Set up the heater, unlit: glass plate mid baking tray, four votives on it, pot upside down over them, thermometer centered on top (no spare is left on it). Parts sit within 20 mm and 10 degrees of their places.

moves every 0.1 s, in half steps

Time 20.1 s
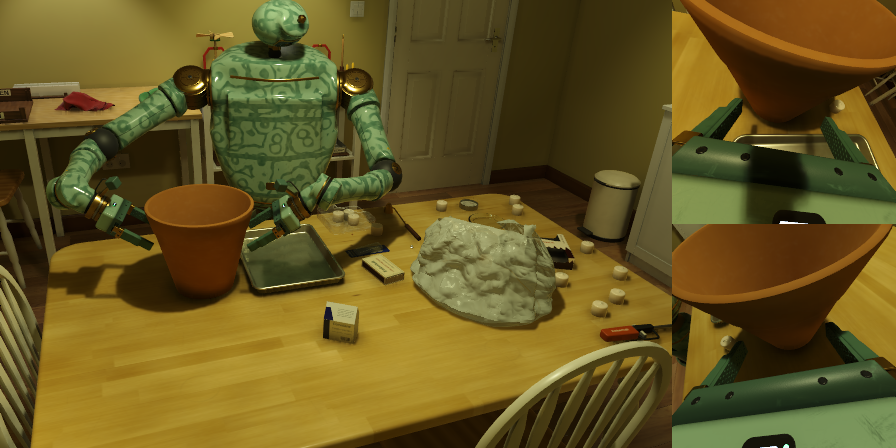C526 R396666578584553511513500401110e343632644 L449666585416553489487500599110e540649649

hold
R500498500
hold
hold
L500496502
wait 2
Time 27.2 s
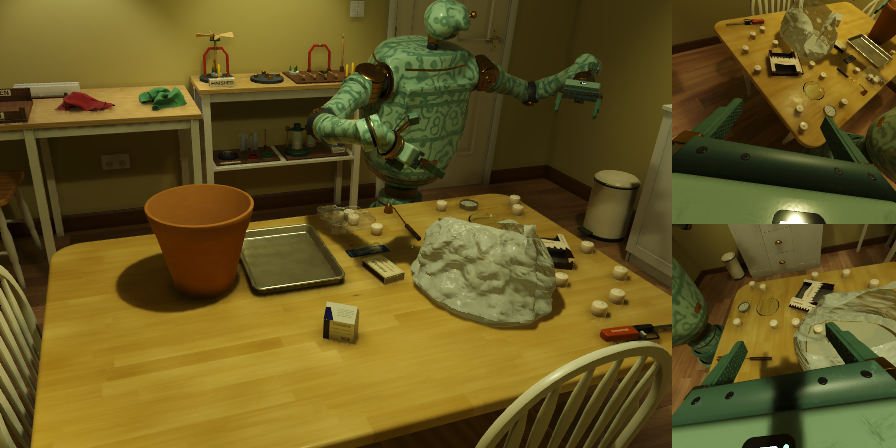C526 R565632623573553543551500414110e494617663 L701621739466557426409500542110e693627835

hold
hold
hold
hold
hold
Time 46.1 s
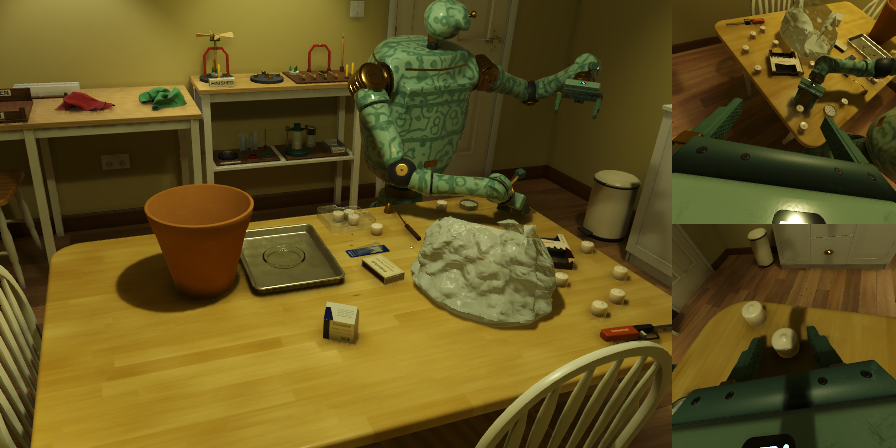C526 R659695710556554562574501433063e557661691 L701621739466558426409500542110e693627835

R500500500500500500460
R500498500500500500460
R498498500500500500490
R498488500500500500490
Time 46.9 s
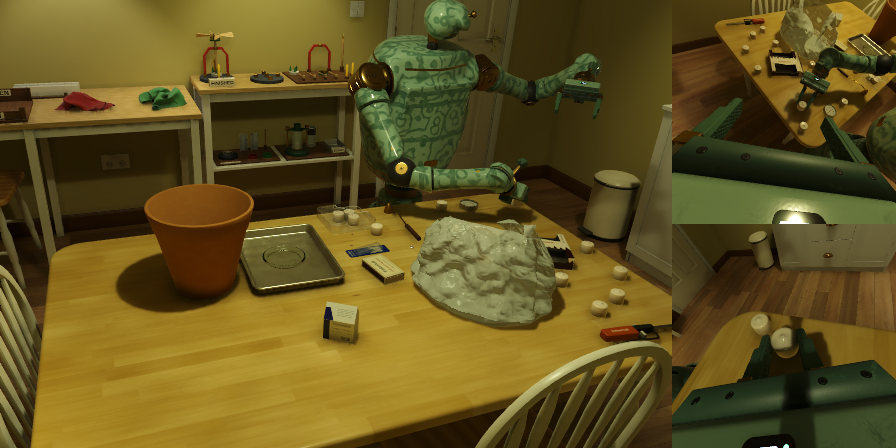C526 R659685710556555562574501432035e556659688 L701621739466558426409500542110e693627835

R498456500e501494494
R498474502
hold
hold
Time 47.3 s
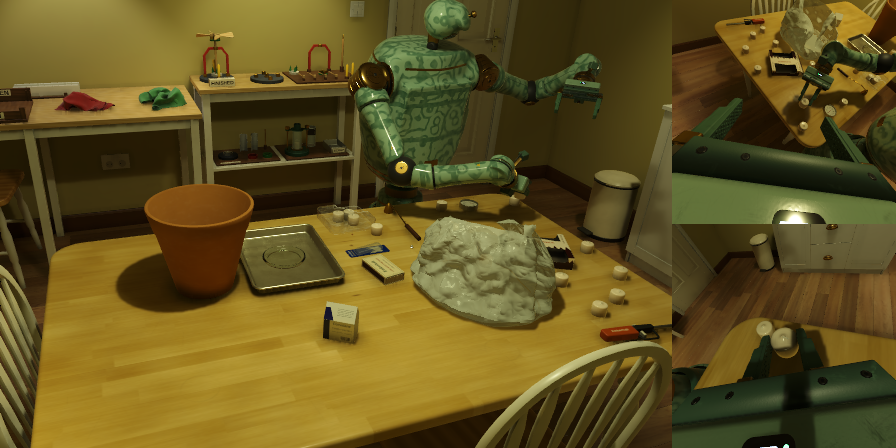C526 R659681710556554562574501433035e556658687 L701622739466558426409500542110e693627835

R500500500
hold
B499497498
B495489492
B489478485
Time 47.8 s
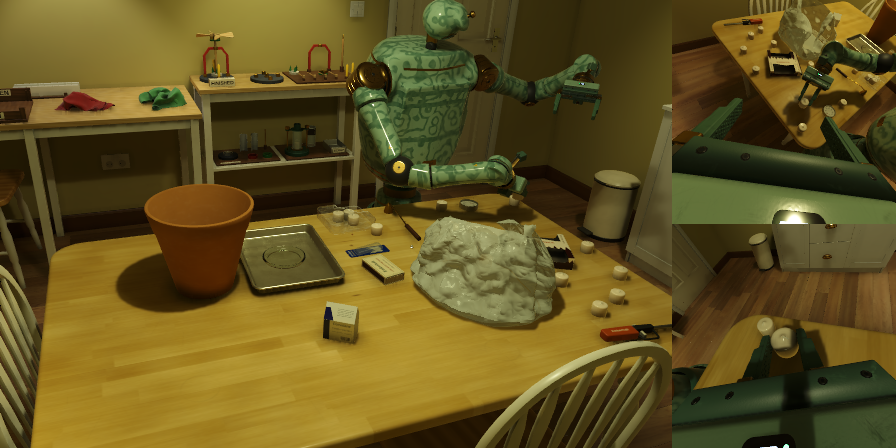C526 R655681708557555561573501432035e554658687 L698622737465557426410500543110e691627834

R494496499500500498500 B484467478
B480459472
B478455469
B478454468
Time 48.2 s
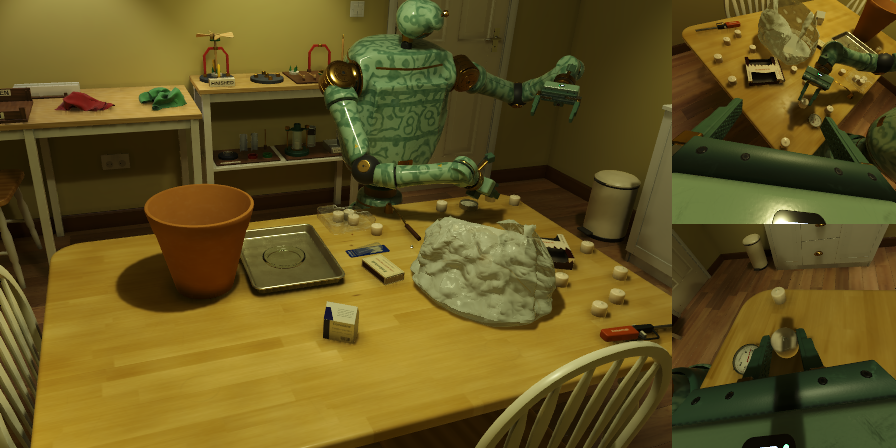C526 R632681701562554557568500426035e528659687 L677622726460558429413500549110e677627823

B480458471
B483465476
B488474482
B493485490
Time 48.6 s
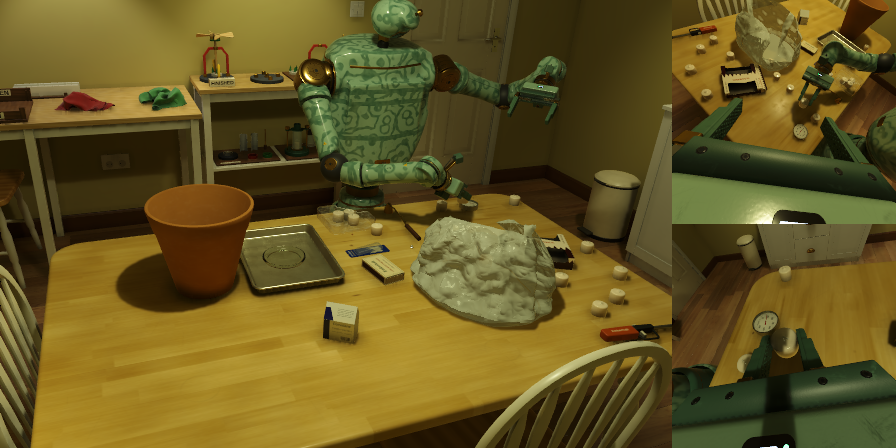C526 R609680696566554552562500422035e505659690 L655621718455558432417500556110e663627814

hold
hold
hold
hold
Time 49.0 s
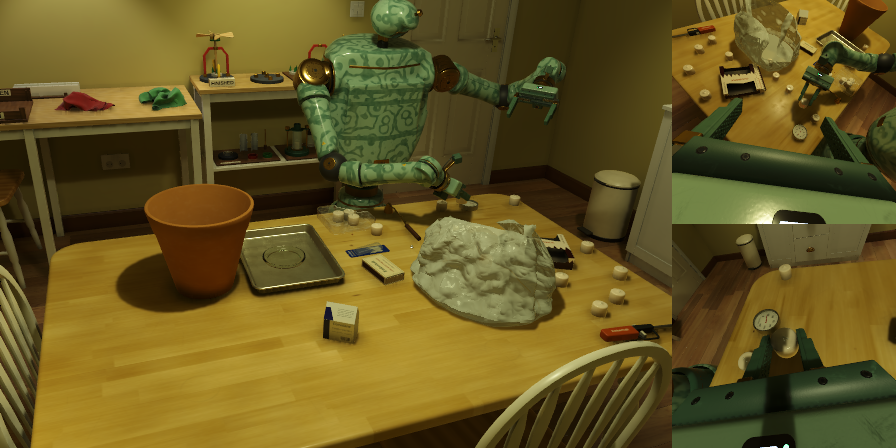C526 R608681696566554552562500421035e503659690 L654622717454558432417500556110e662627813

hold
R479498488500504500500
R458498473500510500500
R433496458500516500500
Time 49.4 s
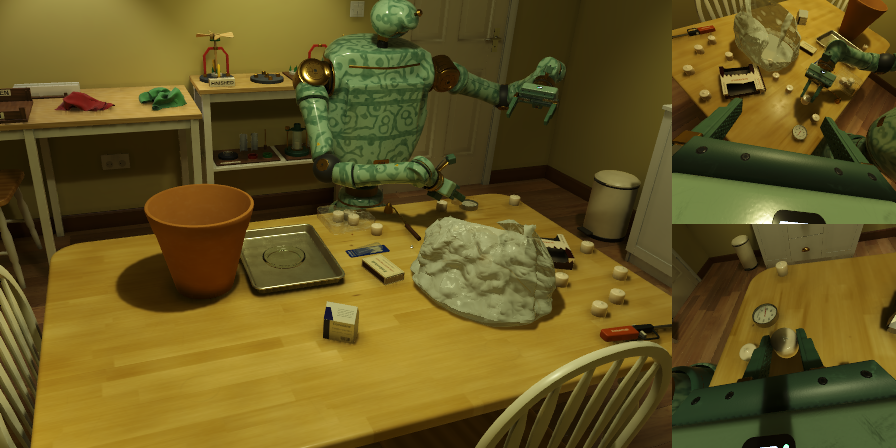C526 R602680692568554549558500418035e498660689 L654622717454557432417500556110e662627813

R417494448500520500500
R408494444500522500500e407514505
R408494442500522500500
R408494442500522500500
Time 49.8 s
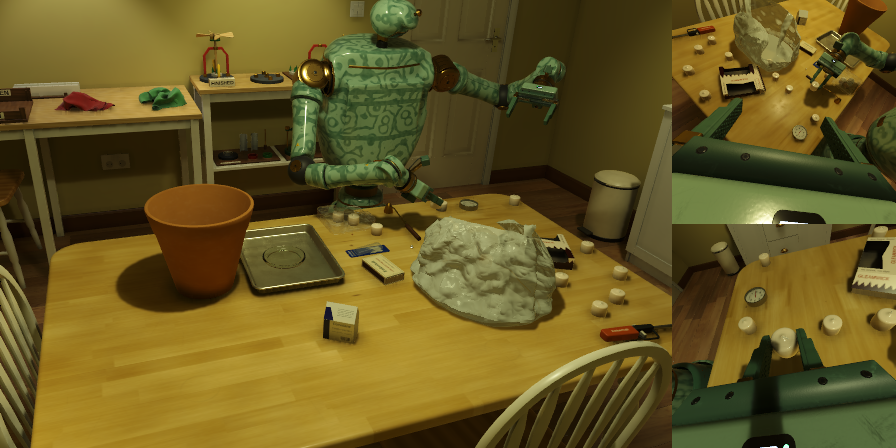C526 R582679679575555536543500410035e479662690 L654621717454557432417500556110e662627813

R405494440500524500500
R405494440500524500500
R405496440500522500500e422494521
R407496440500522500500
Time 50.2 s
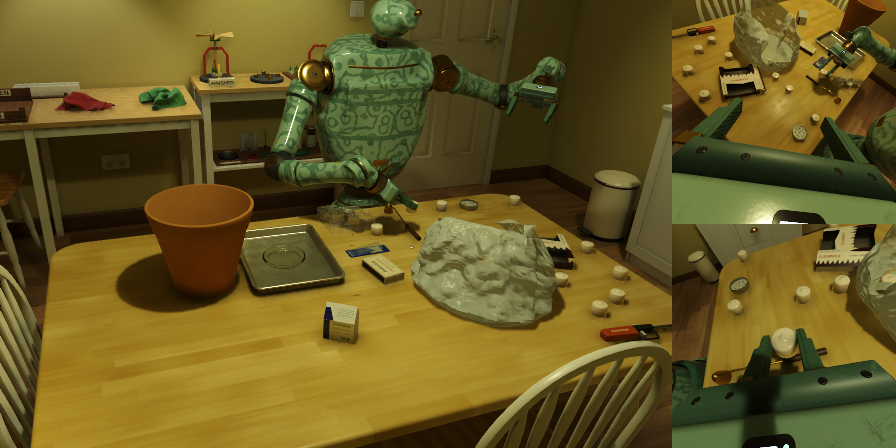C526 R565678668580555524529500404035e460661693 L654621717454557432417500556110e662627813

R408496442500522500500
R408494442500522500500
R405494440500522500500
R405494440500524500500e444482527
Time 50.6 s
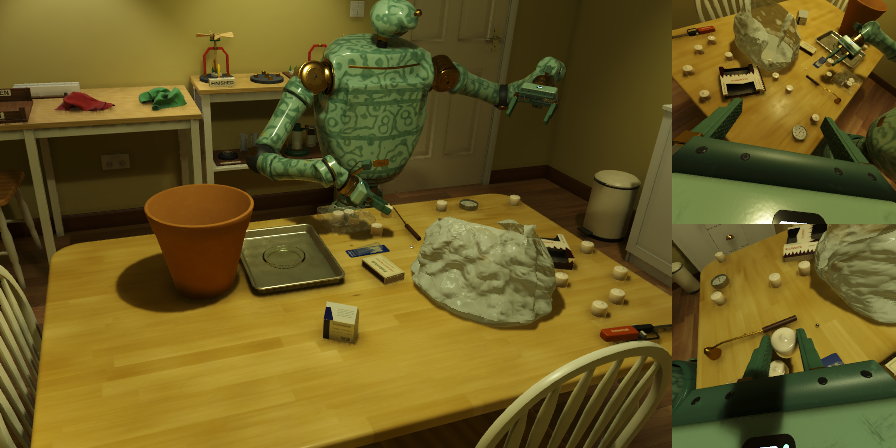C526 R542677654583555509511500401035e446657697 L654621717454557432417500556110e662627813

R405494440500524500500e450484528
R407496440500524500500
R407496440500522500500
R406494442500522500500
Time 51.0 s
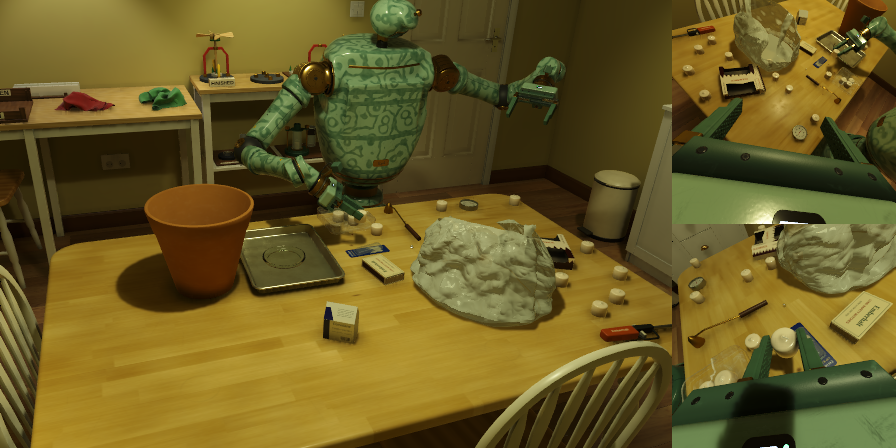C526 R522676641584554495494500400035e436653702 L654621717454557432417500556110e662627813

R403494441500524500500
R405496440500524500500
R405496440500524500500e478486512
R405494440498522500500e483488509
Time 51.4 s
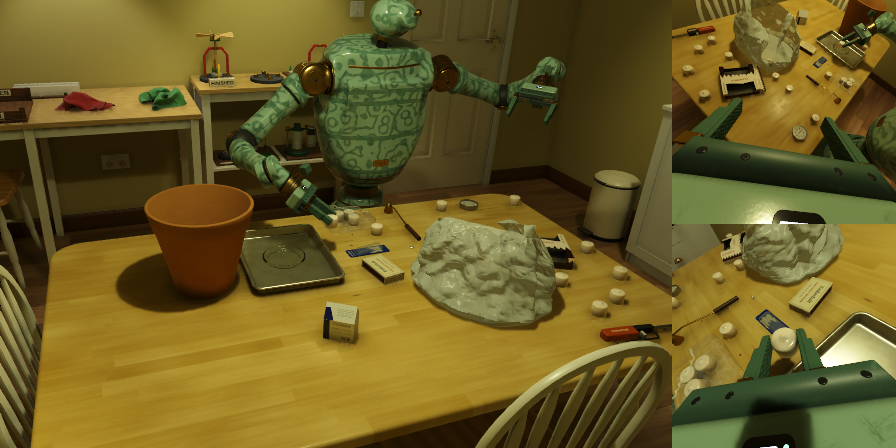C526 R502675628582554480476501403035e429648705 L654622717454557432417500556110e662627813

R406494442500522500500
R403494441500524500500
R408500444500524500500
R430518452500518500500
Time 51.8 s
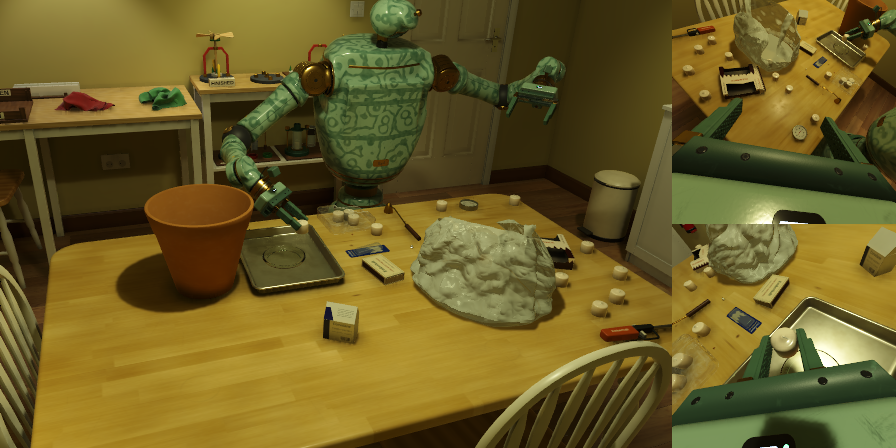C526 R482675616578554467461501408035e426645705 L654621717454558432417500556110e662627813

R454536460500514502500
R479546475
R496550491
R502550500498502500500
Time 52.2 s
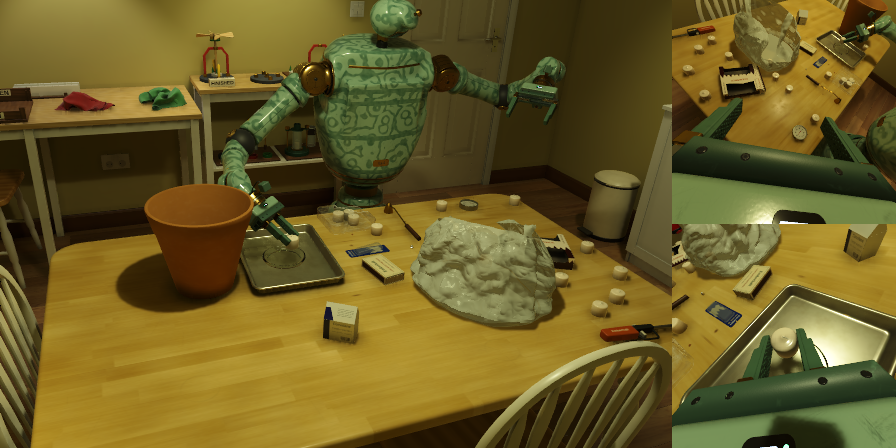C526 R478685612576555464457500410035e429647703 L654621717454558432417500556110e662627813

R502546502
R500536502
R500524500
R500516500
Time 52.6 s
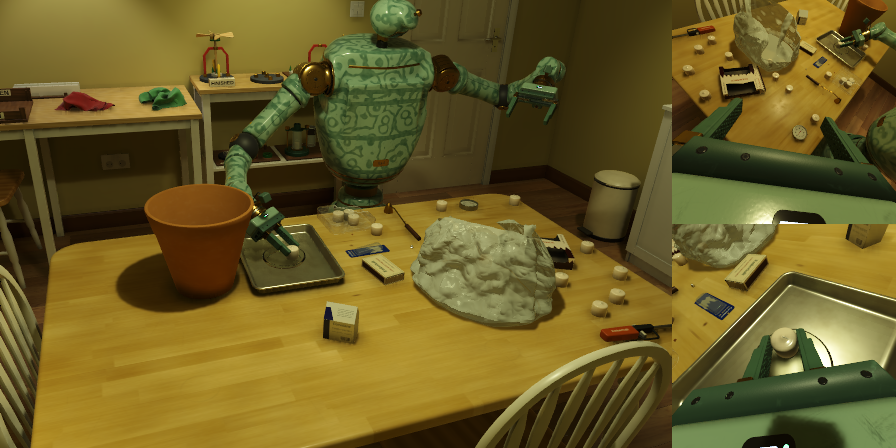C526 R478692612576554463456500410035e432650703 L654621717454558432417500556110e662627813

R500512500
hold
hold
hold
R500502500
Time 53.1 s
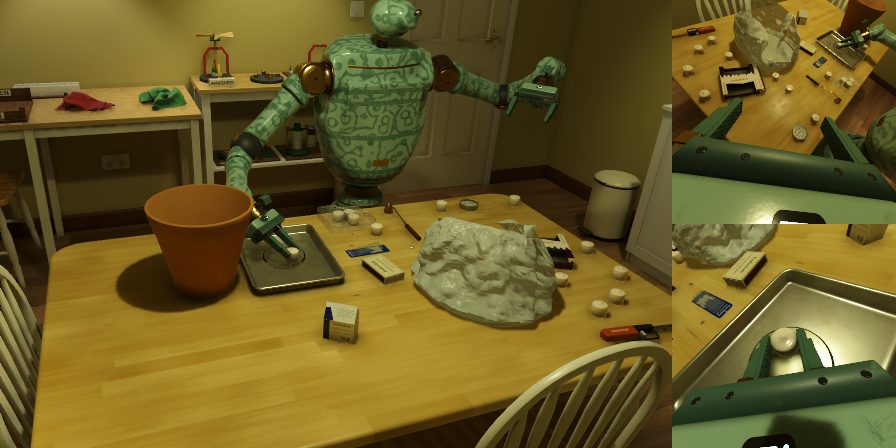C526 R478693612575554463456500410035e433650703 L654621717454558432417500556110e662627813

R500506500
hold
R500500502500500500510
hold
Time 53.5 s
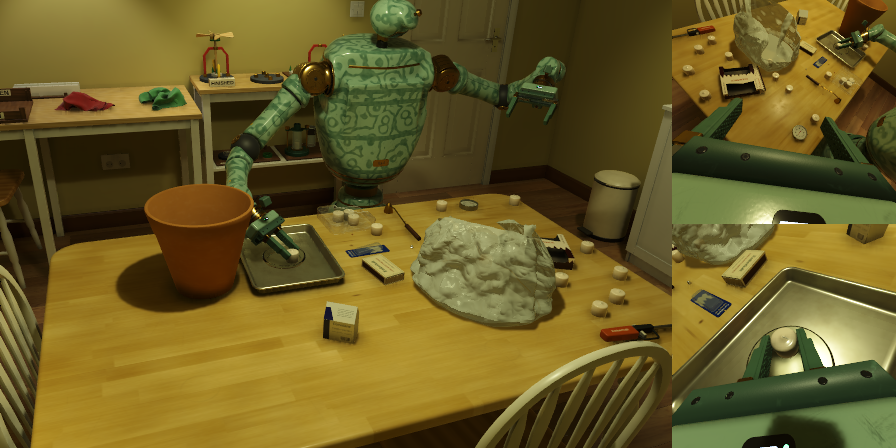C526 R478694612575554463456500410035e433651703 L654621717454558432417500556110e662627813

hold
hold
R500496500
R500476500e496498501
R502452502500498500518
